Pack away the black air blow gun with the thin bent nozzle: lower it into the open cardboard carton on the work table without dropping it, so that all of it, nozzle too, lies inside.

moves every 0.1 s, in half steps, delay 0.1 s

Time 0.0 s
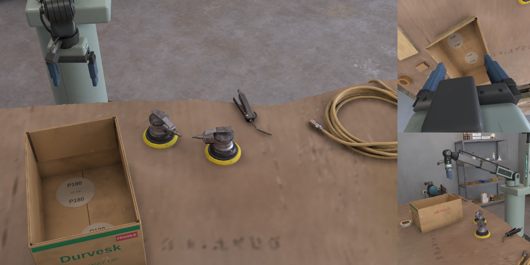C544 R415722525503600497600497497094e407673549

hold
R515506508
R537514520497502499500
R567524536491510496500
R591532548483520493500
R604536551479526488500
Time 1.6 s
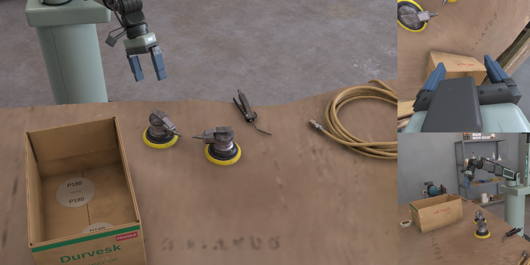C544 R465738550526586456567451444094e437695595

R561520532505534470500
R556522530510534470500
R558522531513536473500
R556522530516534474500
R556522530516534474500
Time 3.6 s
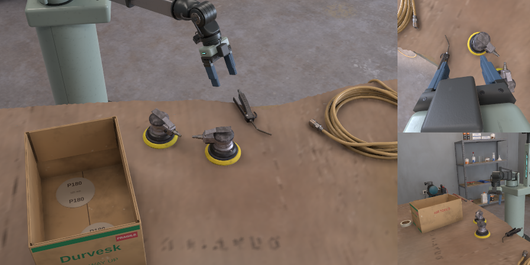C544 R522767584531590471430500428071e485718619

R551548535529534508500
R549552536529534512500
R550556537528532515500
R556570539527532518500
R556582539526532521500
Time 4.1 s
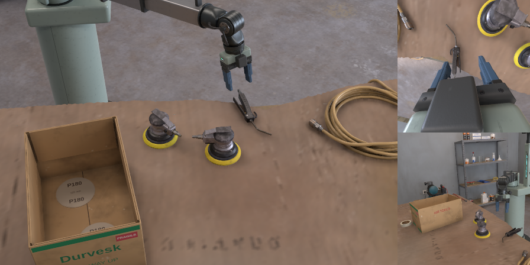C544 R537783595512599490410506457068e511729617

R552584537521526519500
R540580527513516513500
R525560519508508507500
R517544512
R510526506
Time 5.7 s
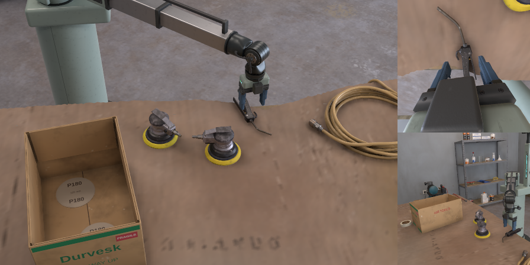C544 R548811601500600500404500472068e527751616

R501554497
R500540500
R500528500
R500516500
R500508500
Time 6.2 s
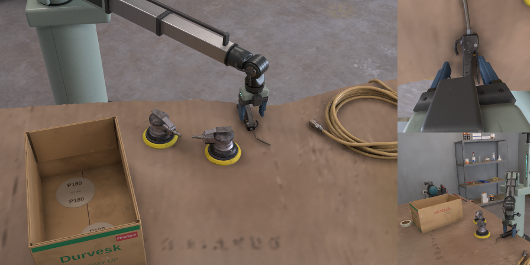C544 R548822600500600500404500473068e528763615

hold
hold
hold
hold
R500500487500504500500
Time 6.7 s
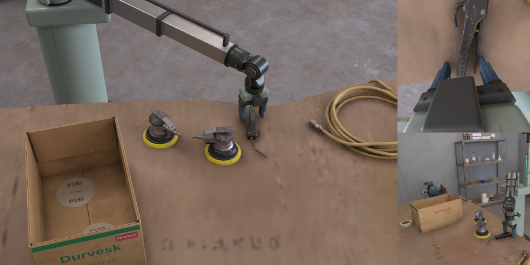C544 R548823600500600500404500473068e528764615

R500500473500508500500
R500500455500514500500
R501500448500516500500
R501500448500514500500
R503500461500512500500
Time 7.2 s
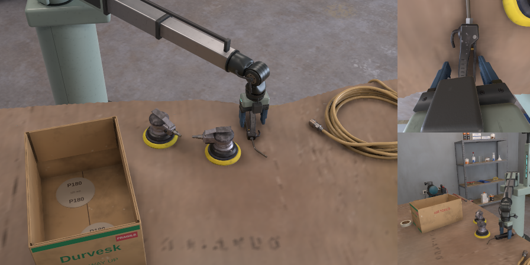C544 R548823590500600500402500482068e529764607

R501500470500510500500
R501500479500506500500
R499500489
R500500496500502500500
hold
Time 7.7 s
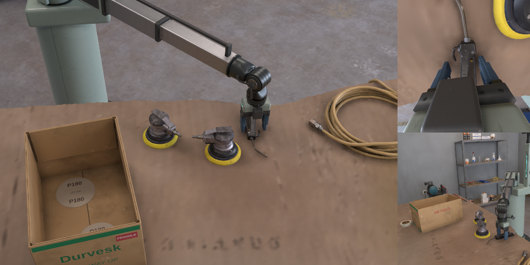C544 R548823584500600500401500488068e529764600

hold
hold
R501500493500502500500
R500500482500508500500
R499500471500512500500
R496500466500514500500
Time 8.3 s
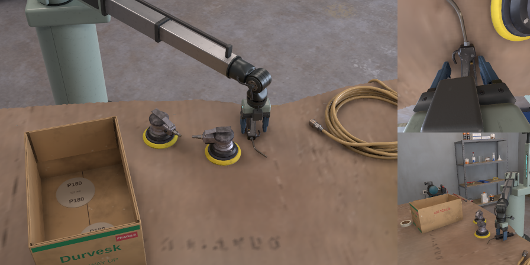C544 R548823581500600500400500494068e529764597

R496500470500512500500
R498500479500510500500
R500500491
hold
hold
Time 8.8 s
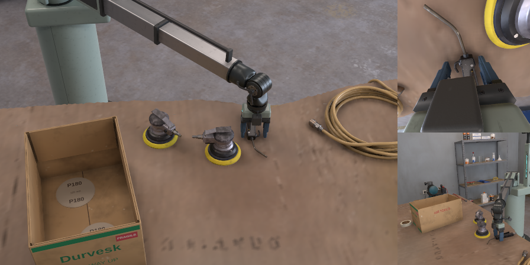C544 R548823577500600500400500501068e529764593

R499500498
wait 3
R501500502500500500460
R501500502500500500460
R500500500500500500460
hold
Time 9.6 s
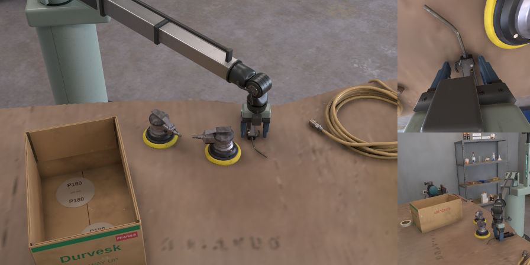C544 R548823576500600500400500501068e529764593

R500500500500500500460
R500500500500500500460
R500500500500500500460
R500500500500500500490
R500500500500500500490
R500500500500500500490
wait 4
R500486500
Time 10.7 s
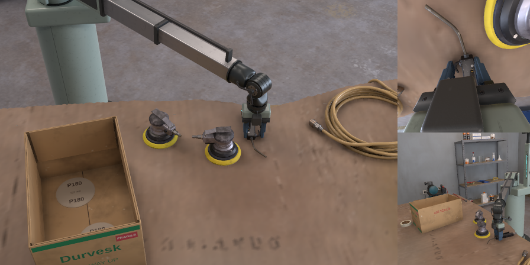C544 R548823576500600500400500501048e529764593

R500468500
R497444499
R496424496499500498500
R491404491496500496500
R486390485490500489500
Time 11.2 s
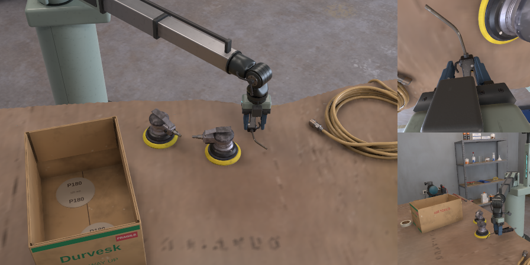C544 R547807575502600499400502501048e527749593

R480388479485498483500
R474388471478498478500
R467398465474498475500
R460406460471496474500
R452408454470496475500
